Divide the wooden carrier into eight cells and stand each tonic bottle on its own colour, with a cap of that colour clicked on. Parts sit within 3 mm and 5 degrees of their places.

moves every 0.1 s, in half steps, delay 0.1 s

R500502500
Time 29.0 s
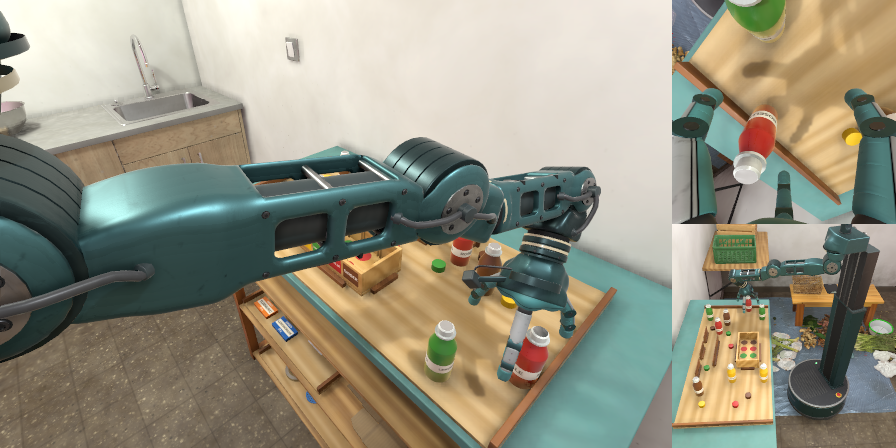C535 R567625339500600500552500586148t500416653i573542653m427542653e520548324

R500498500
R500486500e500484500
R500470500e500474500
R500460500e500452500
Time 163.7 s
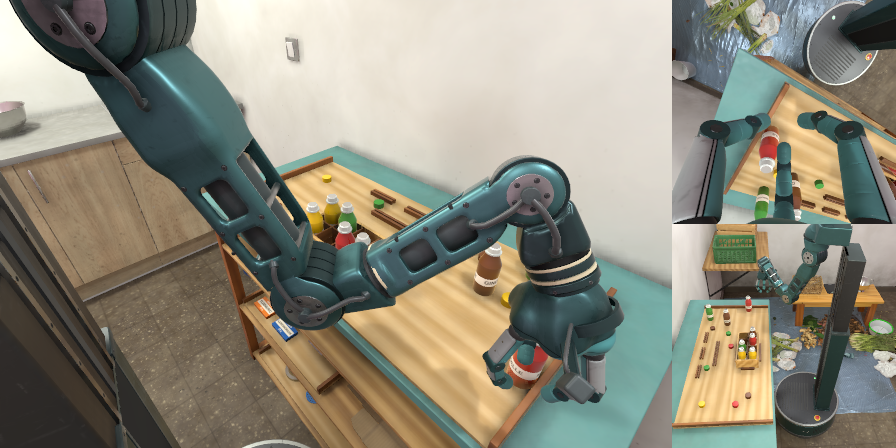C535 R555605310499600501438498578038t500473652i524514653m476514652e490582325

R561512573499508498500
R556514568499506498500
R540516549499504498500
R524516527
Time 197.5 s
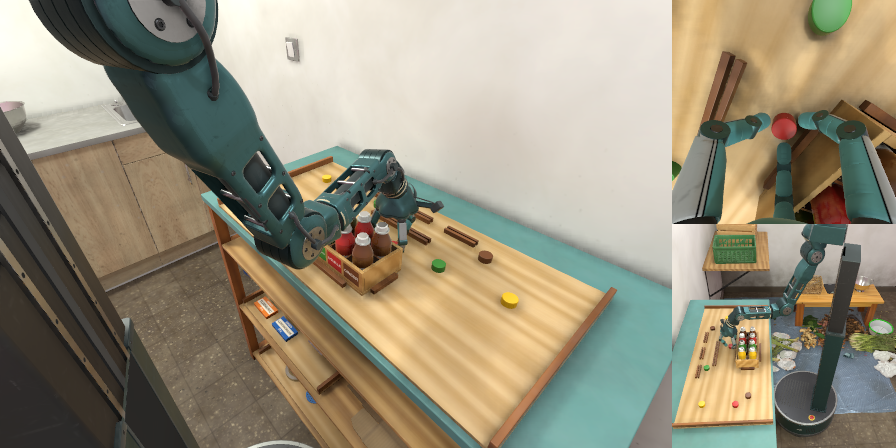C535 R529639419500600500423500436037t500474652i524514652m477513652e479582352

R501506498500500500500t500505500i496498500m503498500
Rt500505500i496498500m503498500
Rt500505500i496498500
Rt500503499i497498499m502499499
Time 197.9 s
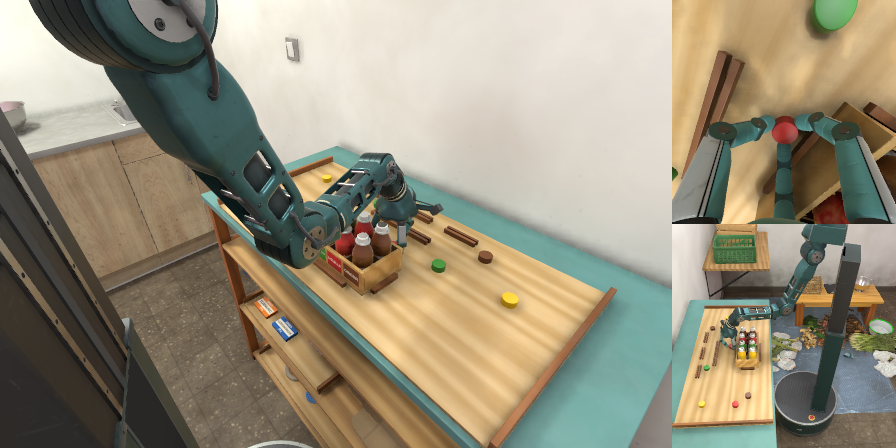C535 R529640419500600500423500436029t500479653i520512653m479512652e479582352

Rt500508496i489494495m510494495
Rt500514493i482490490m518490491
Rt500516492i480489488m520489489
R499500496i481489489m519489490
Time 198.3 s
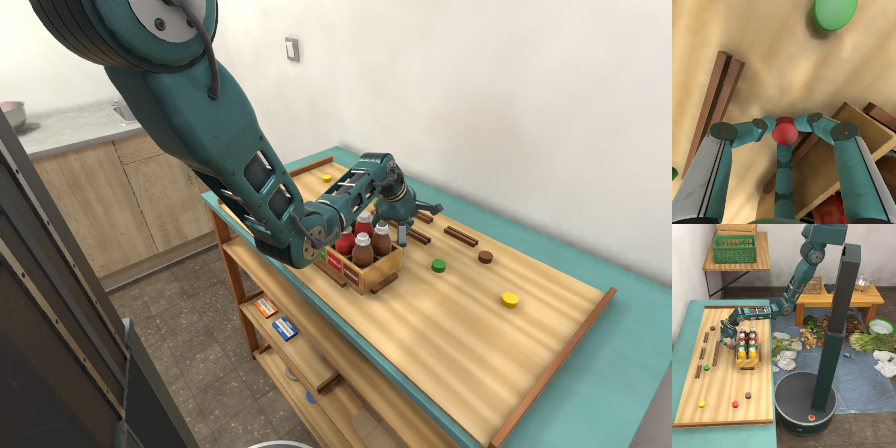C535 R529640419500600500423500436026t500481652i519511652m481511651e479582352

R499486496
R497468495
R492442492
R484418488
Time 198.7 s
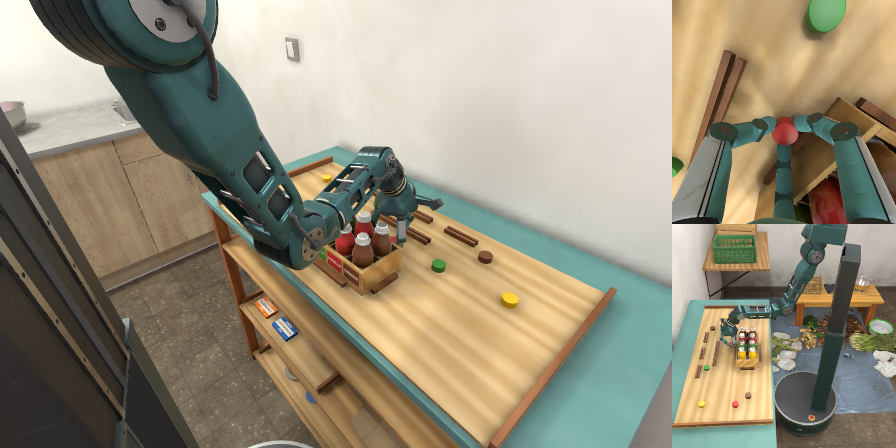C535 R528635419500600500423500436025t500481652i518511651m481511651e478582351

R480402487
R477400485
R474404482
R467414478
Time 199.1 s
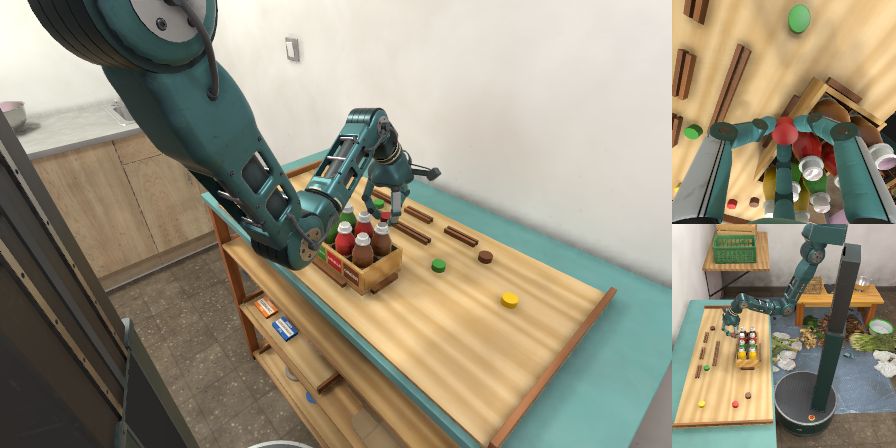C535 R523614416500600501423501436025t500481652i518511651m481511651e478583351

R450442468
R431470459
R419492451
R419504453
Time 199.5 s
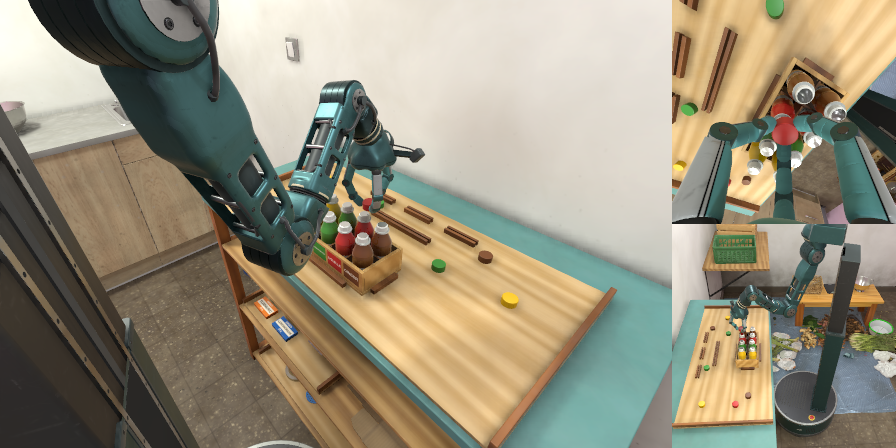C535 R511603409500600501423501436025t500481652i518511651m481511651e474584350

R438510463
R463510477
R484508488
hold
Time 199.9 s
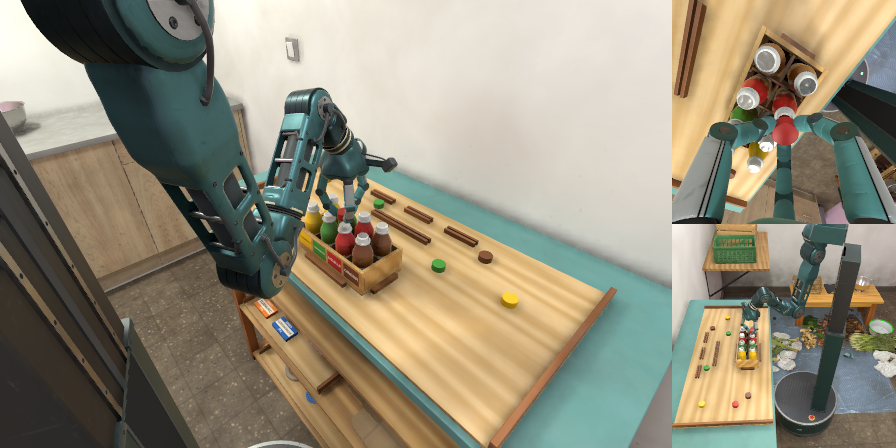C535 R499604403500600500423500436025t500481652i518511651m481511651e466587341

hold
hold
R504514499t500519490i476487486m524486486
R504528501t500532478i461478468m539478468
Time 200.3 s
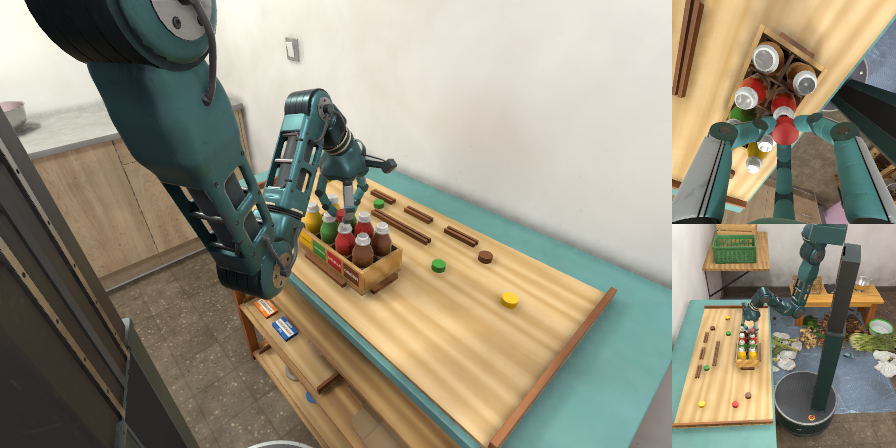C535 R499605403500600500423500436025t500481652i518511651m481511651e466587341

R504530499t500541467i453473450m547473450
R501528498t500541467i453473449m547473449
R501528498
R501528498
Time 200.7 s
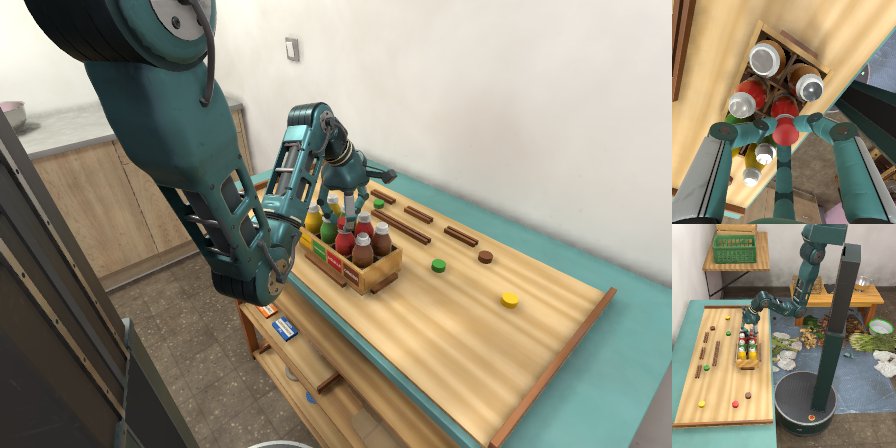C535 R499611403500600500423500436024t500482651i518510651m482511651e465588338

R501526498m547473450
R501534496
R501534498
Ri454473451m546473452
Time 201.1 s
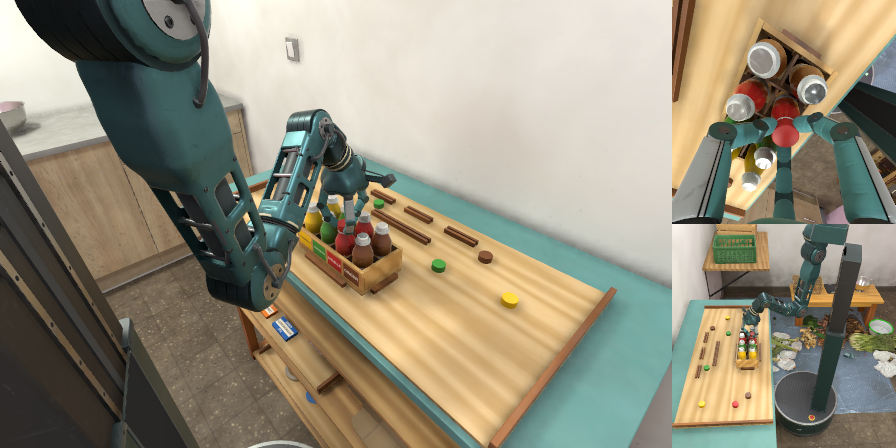C535 R499612403501600502423502436023t500482650i518510650m482511650e465588337

hold
R501530498
R501524498
R501518498
R501510498
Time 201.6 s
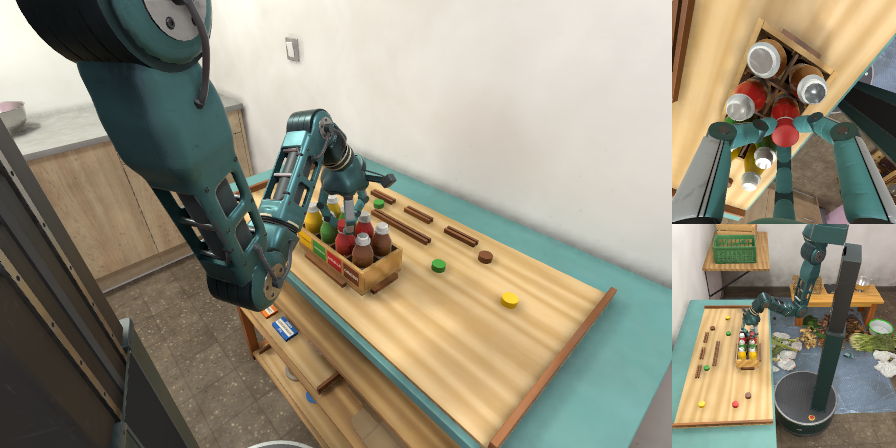C535 R499612403500600501423501436023t500482650i518510650m482511650e465588337

R501502498
R501494498
R501488498
hold
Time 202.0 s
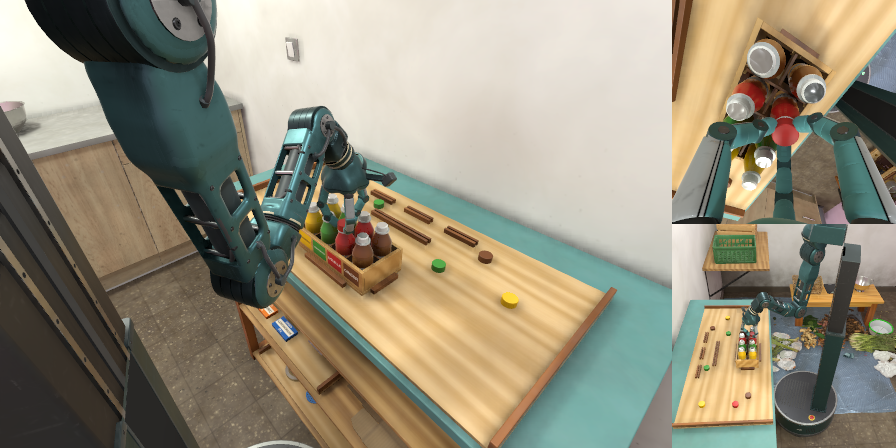C535 R499611403500600500423500436023t500482650i518510650m482511650e465588338

R501496496
hold
hold
hold
hold
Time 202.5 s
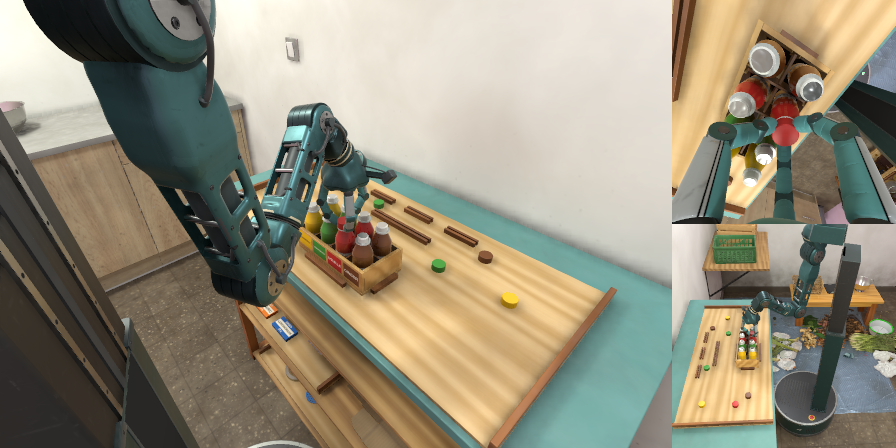C535 R499610403500600500423500436023t500482650i518510650m482511650e465588338

R501500498
R503498495
hold
R501500498
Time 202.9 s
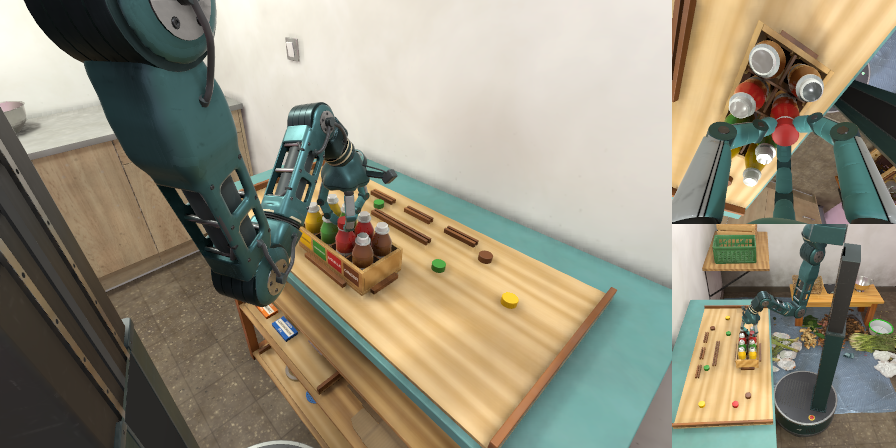C535 R499610403500600500423500436023t500482650i518510650m482511650e465588338

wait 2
R501504498t500537473i457475458m543475458
R501508498t500532479i461477467m539477467
R501512498t500528484i466480474m534480475
R501512498t500522488i471483480m528484481
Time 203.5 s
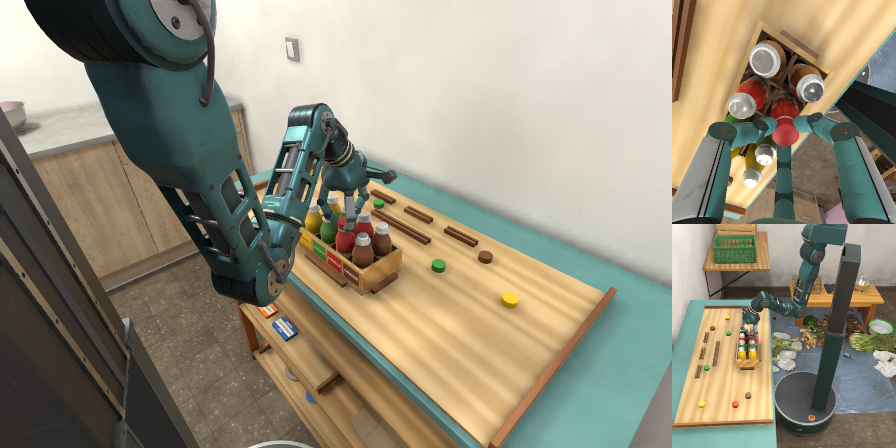C535 R499611403500600500423500436024t500482650i518510651m482511650e465588338

R501508498t500517492i478487487m522487487
Rt500511496i485491493m515491493
Rt500509497i488493495m512493495
Rt500505499i494496498m506496498
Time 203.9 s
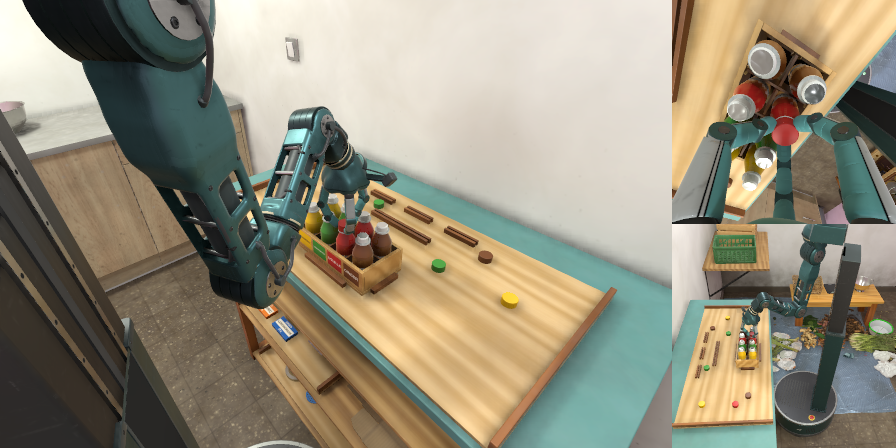C535 R499612403500600500423500436025t500481652i519511651m481511651e465588337

Rt500504498i495497498m505497498
Rt500501499i498499499m502499499
R501506498t500500499i499500500m501500500
Rt500499500i501500500m499500500
Rt500498500i501501500m499501500
Rt500498500i502501500m498501500
Rt500494500i504502500m496502500
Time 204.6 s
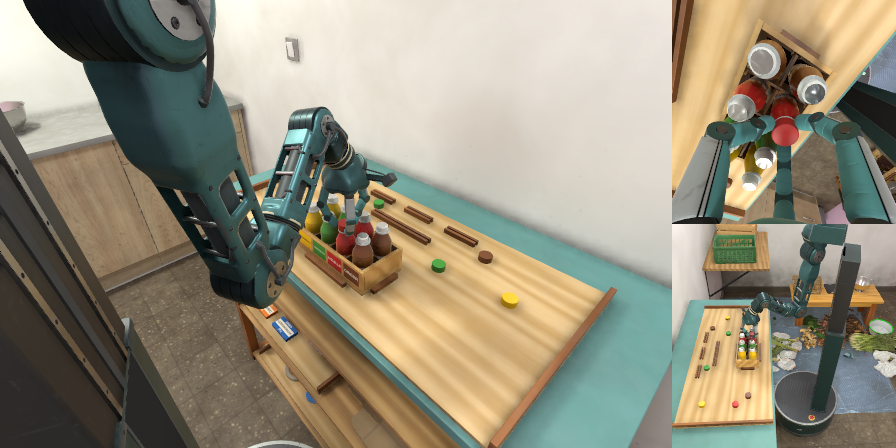C535 R499612403500600500423500436030t500479652i521512652m479512652e465588337

Ri504502500m496502500
Rt500495500
Rt500497501m499501501
hold
